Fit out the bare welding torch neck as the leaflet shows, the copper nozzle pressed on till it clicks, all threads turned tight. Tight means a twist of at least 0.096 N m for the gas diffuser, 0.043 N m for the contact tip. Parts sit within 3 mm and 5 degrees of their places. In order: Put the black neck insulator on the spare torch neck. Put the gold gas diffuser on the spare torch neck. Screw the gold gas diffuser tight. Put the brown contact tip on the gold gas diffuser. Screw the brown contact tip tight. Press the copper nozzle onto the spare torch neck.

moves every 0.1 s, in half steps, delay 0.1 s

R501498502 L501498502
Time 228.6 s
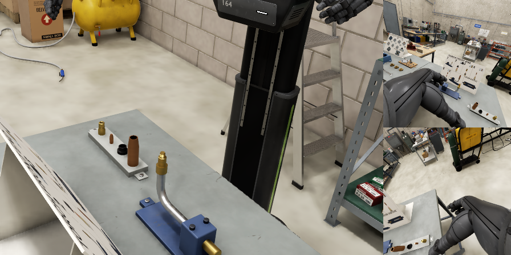C529 R427572528542555428412544482081t513490603i518589604m503590605r489590602l476588586e444557636 L564540456425563518519494598080t513510603i518411604m503411605r489410602l476412586e664524512

B501504500
B504513500
B507526500
B510540500
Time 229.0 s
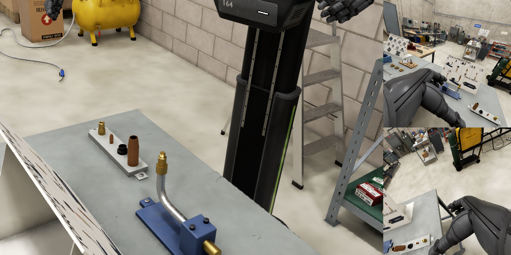C529 R428572526543555428412544481081t513490603i518589604m503590605r489590602l476588586e445557634 L565540454425564518519495598080t513510603i518411604m503411605r489410602l476412586e665524510

B513551500
B516558500
B517562500
B517563500
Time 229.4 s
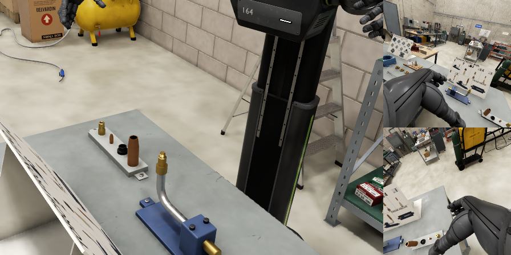C529 R443571507542555428412544481081t513490603i518589604m503590605r489590602l476588586e457557618 L580540435425563518519494598080t513510603i518411604m503411605r489410602l476412586e678525494

B516561499
B515555500
B512546500
B509535500
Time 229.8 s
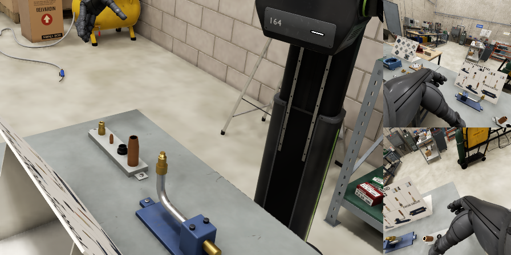C529 R458571487542555428412544482081t513490603i518589604m503590605r489590602l476588586e472557598 L595541415425563518519494598080t513510603i518411604m503411605r489410602l476412586e693524474

B505522500
hold
hold
hold
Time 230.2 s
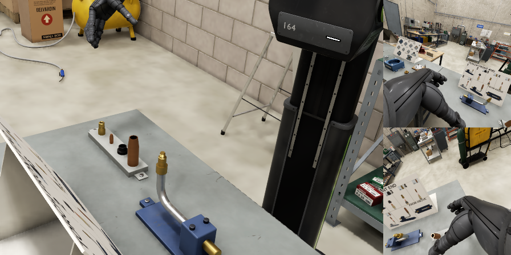C529 R462571482542555428412544482081t513490603i518589604m503590605r489590602l476588586e479556591 L600540410425563518519494598080t513510603i518411604m503411605r489410602l476412586e700524466

hold
L506502495
hold
hold
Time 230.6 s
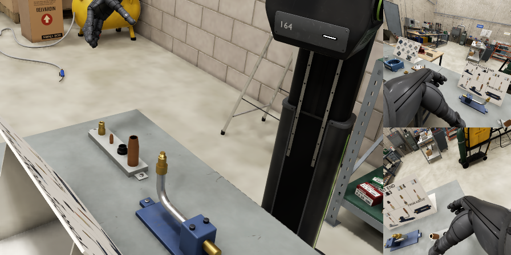C529 R462572482543555428412544482081t513490603i518589604m503590605r489590602l476588586e479557590 L599540410425563518519494598080t513510603i518411604m503411605r489410602l476412586e699525466

hold
hold
hold
hold
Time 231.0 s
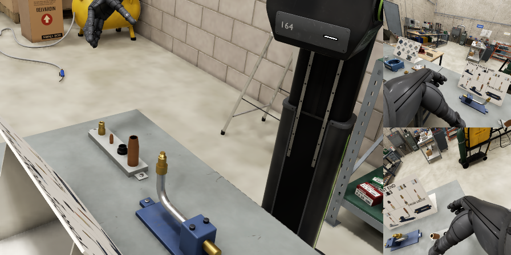C529 R462571482542555428412544482081t513490603i518589604m503590605r489590602l476588586e479557590 L599540410425563518519494598080t513510603i518411604m503411605r489410602l476412586e699524466

hold
hold
hold
Rr500497501
Ri501500500m501500500r500480500l501490505
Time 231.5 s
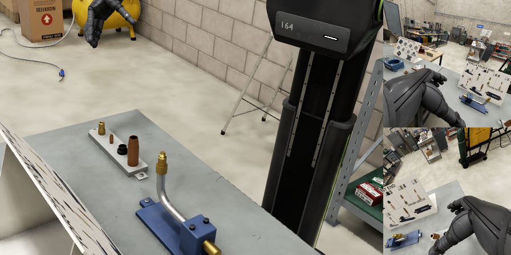C529 R462571482542555428412544482081t513490603i518589604m503590605r489590602l476588586e479557590 L599540410425563518519494598080t513510603i518411604m503411605r489410602l476412586e699524466

Ri502500500r501451484l504464503
Rm502500500r502450462l506447484
Rr502468457l505458462
Rr501491472l502482463
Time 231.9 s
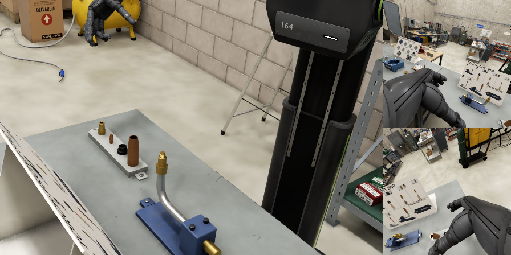C529 R462572482542555428412544482081t513490603i519589604m504590605r490542587l480551589e479557590 L599540410425563518519494598080t513510603i518411604m503411605r489410602l476412586e699524466

Rl501498481
hold
R502500501501498504500t500503501i500493501m500496500r500500496l500500497
R506504493504492516500t500509501i500488501m500491500
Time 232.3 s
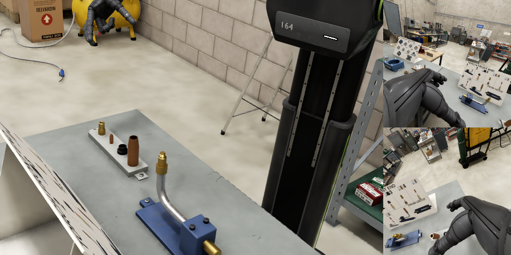C529 R462571482542555428412544482081t513489603i520589604m505590605r491533559l482532553e479557590 L599540410425563518519494598080t513510603i518411604m503411605r489410602l476412586e699524466

R512508487507484527500t500511501i500486501m500488500
R516512482508480536500t500511500i500488500m500488500
R516514480510476538500t500511500i500489500m500488500
R516514480509476540500t500512500i500489500m500488500
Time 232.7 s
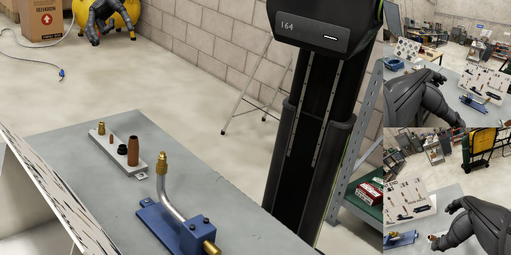C529 R463573480540564434408532476059t513502604i520572606m505576605r491533555l482532550e478561587 L599540410425563518519494598080t513510603i518411604m503411605r489410602l476412586e699524466

R518512480509476540500t500512500i500496500m500489500
R518514482509478540500t500505500i500496500m500495500
R518514482510478538500t500503500m500496500
R516514480510476538500m500499500
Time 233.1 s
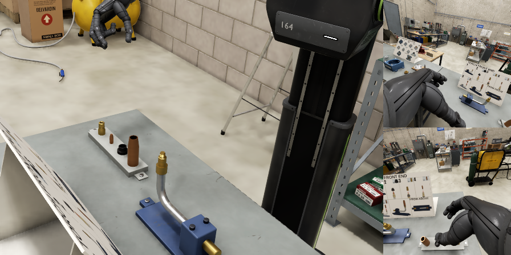C529 R465576477533574442407515466039t513513605i520565606m505564605r491533555l482532550e477563584 L599540410425563518519494598080t513510603i518411604m503411605r489410602l476412586e699524466

R516514480510476538500t501513498i500493499m500493498r500501499l500501499
R516514480509476540500t500502500i500499500m500499500r500501500l500501500
R518514482509478540500
R518514482509478540500r500500501
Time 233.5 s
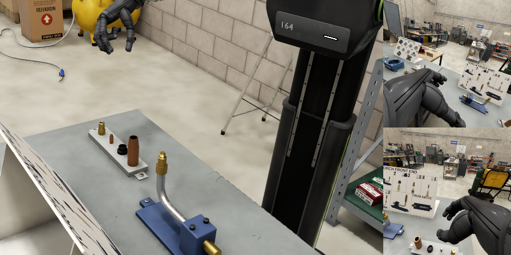C529 R467579474523583450411497454027t513520604i520560605m505560604r491534555l482533550e476566579 L599540410425563518519494598080t513510603i518411604m503411605r489410602l476412586e699524466

R518514482509476540500
R518514480510476538500
R518516480510476538500
R518516480510478538500
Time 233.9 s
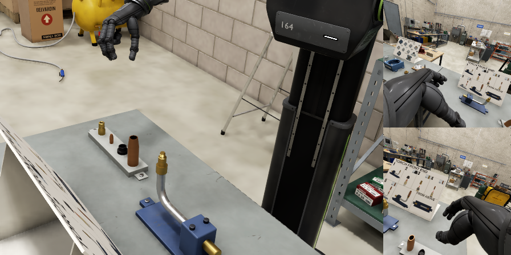C529 R470581471510590457421481442034t513516605i520562606m505562605r491534556l482533550e476569576 L599540410425563518519494598080t513510603i518411604m503411605r489410602l476412586e699524466

R518516482509476540500
R520516483509476540500
R520516483509476540500
R520516483508476538500
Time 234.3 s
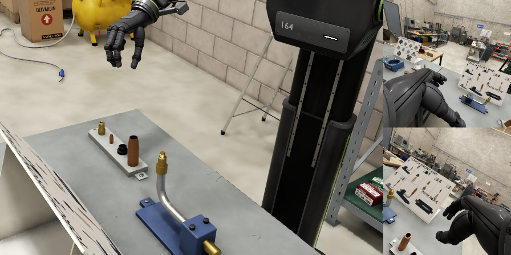C529 R472585467492593463437467430034t513516605i520562606m505562605r491534556l482533550e476572572 L599540410425563518519494598080t513510603i518411604m503411605r489410602l476412586e699524466

R517514484508480536500
R512510489505486524500
hold
hold
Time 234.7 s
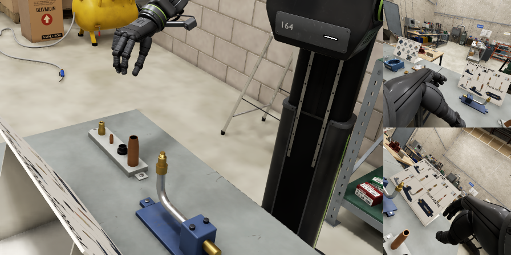C529 R474587464479592465452460422034t513516605i520562606m505562605r491534556l482533550e476573570 L599540410425563518519494598080t513510603i518411604m503411605r489410602l476412586e699524466

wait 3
R499498504
R501498504
hold
R501498504
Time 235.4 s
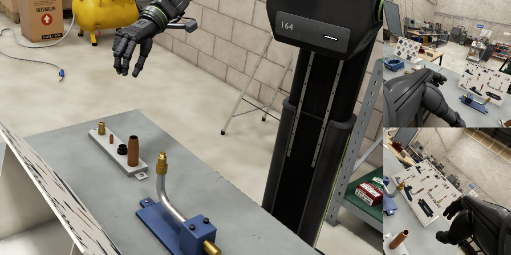C529 R474587465479591465452459422034t513516605i520562606m505562605r491534556l482533550e476573570 L599540410425563518519494598080t513510603i518411604m503411605r489410602l476412586e699524466

hold
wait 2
R498518499506500495500
R497540497513500491500
R492568491523500486500
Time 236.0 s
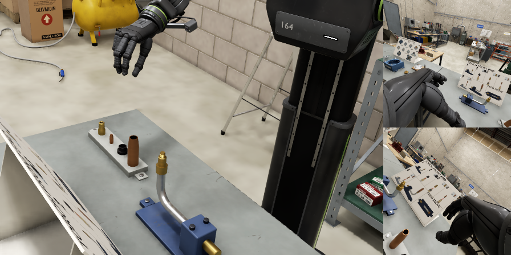C529 R474588465480592467452461421034t513516605i520562606m505562605r491534556l482533550e476574570 L599540410425563518519494598080t513510603i518411604m503411605r489410602l476412586e699524466

R491586489530500482500
R487598488535500479500
R487604488535500479500
R489602488535500479500
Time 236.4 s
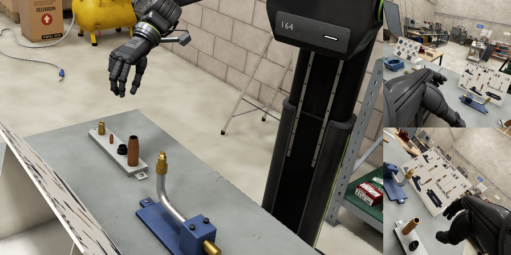C529 R473600463488597480449477417034t513516605i520562606m505562605r491534556l482533550e477576565 L599540410425563518519494598080t513510603i518411604m503411605r489410602l476412586e699524466

R492596491530500482500
R495578494522500488500
R498560499512500493500
R499536502
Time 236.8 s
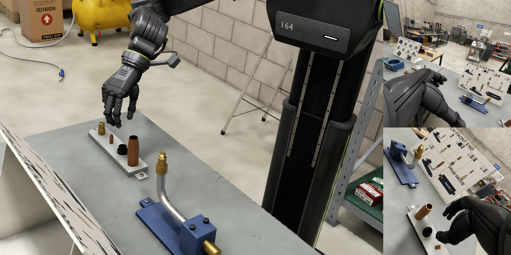C529 R471616462499600498448498415034t513516605i520562606m505562605r491534556l482533550e478580558 L599540410425563518519494598080t513510603i518411604m503411605r489410602l476412586e700524466

R501518502
hold
hold
hold
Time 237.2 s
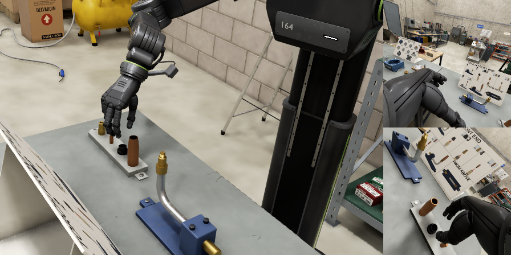C529 R471621462500600500448500415034t513516605i520562606m505562605r491534556l482533550e478581557 L599540410425563518519494598080t513510603i518411604m503411605r489410602l476412586e700524466

R499514502
R499530502
R500546500
R500552500
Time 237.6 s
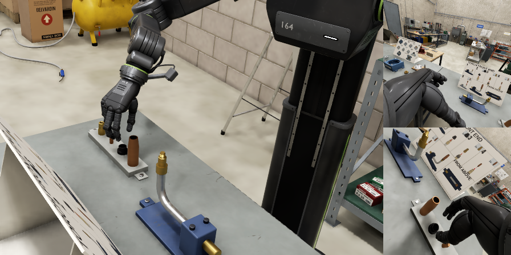C529 R471624462500600500448500414034t513516605i520562606m505562605r491534556l482533550e479582557 L599540410425563518519494598080t513510603i518411604m503411605r489410602l476412586e700524466

R500548500
R499536502
R501522502
R501510502
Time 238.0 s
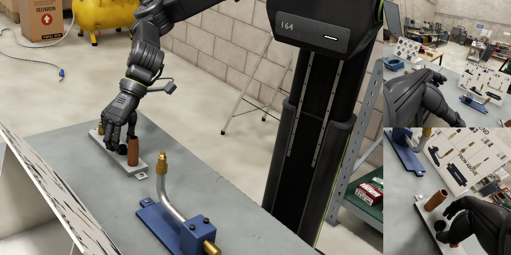C529 R471632461500600500448500415034t513516605i520562606m505562605r491534556l482533550e480585557 L599540410425563518519494598080t513510603i518411604m503411605r489410602l476412586e700524466

hold
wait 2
Rt500506500i500494500m500495500
hold
Rt500506500i500494500m500495500
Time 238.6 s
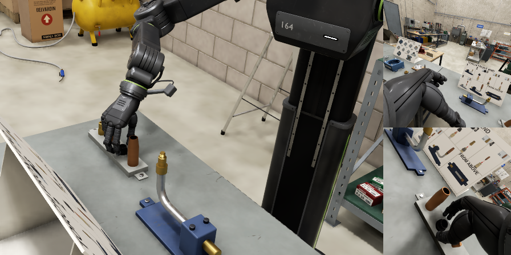C529 R471632461500600500448500415029t513518605i520559606m505560605r491534556l482533550e480585557 L599540410425563518519494598080t513510603i518411604m503411605r489410602l476412586e700524466

Rt500505500i500494500m500495500
Rt500505500i500494500m500495500
Rt500504500i500494500m500495500
Rt500505500i500493500m500495500
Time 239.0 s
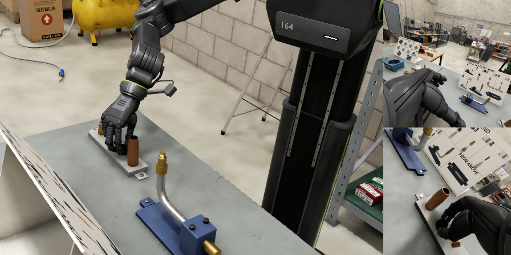C529 R471632461500600500448500415016t513524605i520552606m505554605r491534556l482533550e480585557 L599540410425563518519494598080t513510603i518411604m503411605r489410602l476412586e700524466

Rt500500499i500498500m500495500
Rt500504499i500497499m500498499
Rt501510497i499496498m500497498r500500498l501500499
Rt501513497i499495498l501500498
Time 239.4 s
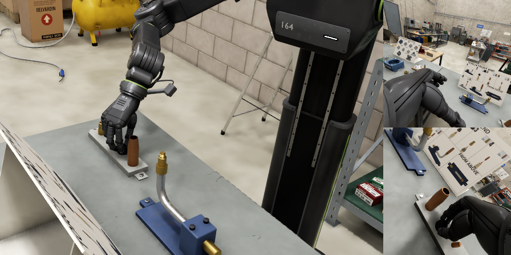C529 R471632461500600500448500415014t513524605i520550606m505551606r491534556l482533550e480585557 L599540410425563518519494598080t513510603i518411604m503411605r489410602l476412586e700524466

Rm500496498r500500497
R499488502t501511497i499494498l501500498e502504499
R499470502m499494497r500500498l500500498
R501442502r500500498l500500498
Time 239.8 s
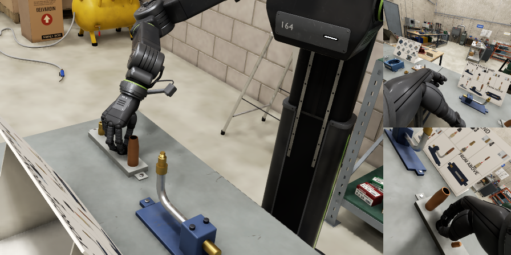C529 R471632461500600500448500415013t512526604i520550606m506552606r492534553l483533548e481585557 L599540410425563518519494598080t513510603i518411604m503411605r489410602l476412586e700524466

R501414502
R504392493t502510498m500496499r500500498l500500498e475456486
R510378480e467436470
R522382459r500500498l500501498e466424446
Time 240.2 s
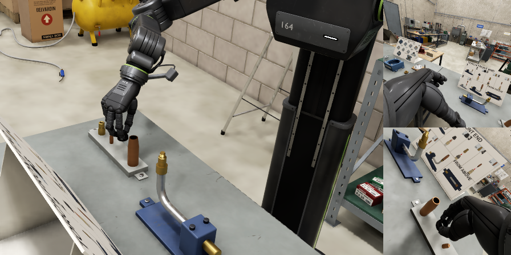C529 R471621461500600500448500415012t512526604i520550606m505550605r492534551l482533546e478582557 L599540410425563518519494598080t513510603i518411604m503411605r489410602l476412586e700524466

R534394433e472418419
R547414412e484424397
R554432395t502510497i498493498r500501499l500501499e494420384
R558446388e507420377
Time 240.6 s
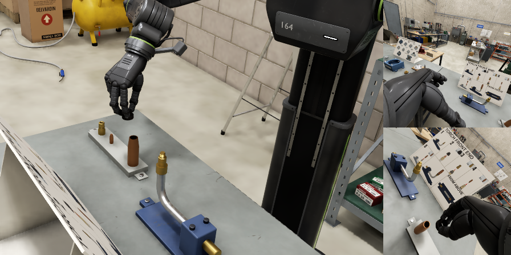C529 R477602450500600500448500415012t512526605i520550606m505550605r492534549l482534544e473566541 L599540410425563518519494598080t513510603i518411604m503411605r489410602l476412586e700524466

R561452384e519420376
R561454384e531416378
R561454384r500501499l500500499e543418379
R558464388e554428387 Le499500498
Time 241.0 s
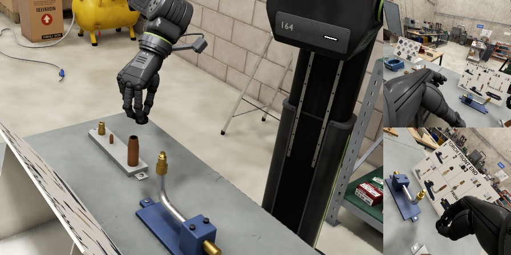C529 R485595433500600501448501414012t513526605i520550606m505550605r492535548l482535543e476556526 L599540410425563518519494598080t513510603i518411604m503411605r489410602l476412586e700524466

R554476395e561452399
R543498417
R527522450
R513530477
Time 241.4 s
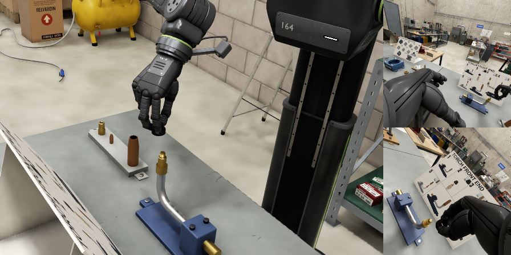C529 R495591414500600501448501415012t513526605i520550606m505550605r492535547l481535542e486547506 L600541409425563518519494598080t513510603i518411604m503411605r489410602l476412586e700524466

R504524495
hold
hold
hold
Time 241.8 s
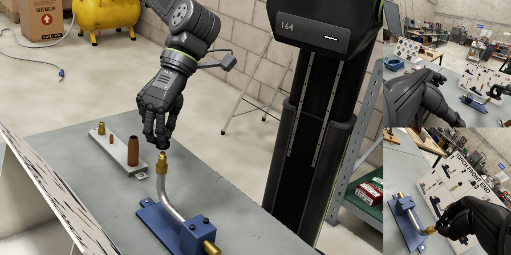C529 R496595412500600500448500415012t513526605i520550606m505550605r492535547l481535542e487549505 L599540410425563518519494598080t513510603i518411604m503411605r489410602l476412586e700524466

hold
R501502504498500499500
R501506504496500501500
R500510506495500503500
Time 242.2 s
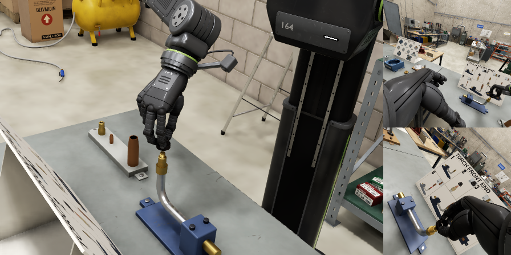C529 R496595412500600500448500414012t513526605i520550606m505550605r492535547l481535542e487549505 L600541410425563518519494598080t513510603i518411604m503411605r489410602l476412586e700524466

R499512504
R499514504
R499514504
R501514504
